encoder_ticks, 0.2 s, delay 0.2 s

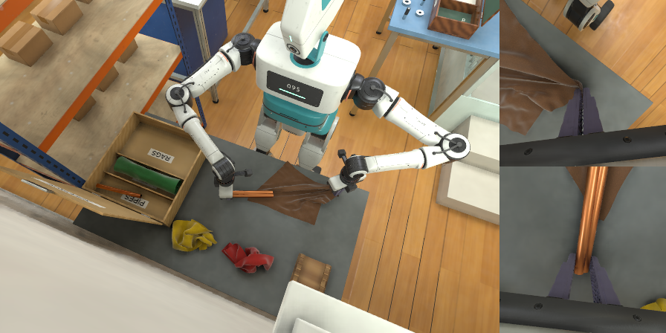R joints 86 25 -98 87 -93 80 -54, 493 -99 819, 1 0 -100, 89 45 0, 26. L joints 72 79 -86 137 -102 83 -72, 295 297 829, 0 0 -100, -75 66 0, 3. Torso joints 326. Base. Camera 798 171 1983, -36 -20 -91, -44 90 -2
3029,2329,933,3040,985,2962,1437,26,2870,2945,1066,3609,883,2996,1227,3,326,0,0,2048

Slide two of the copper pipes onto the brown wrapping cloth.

3027,2339,935,3028,991,2963,1414,20,2871,2944,1066,3609,884,2997,1227,4,326,0,0,2048
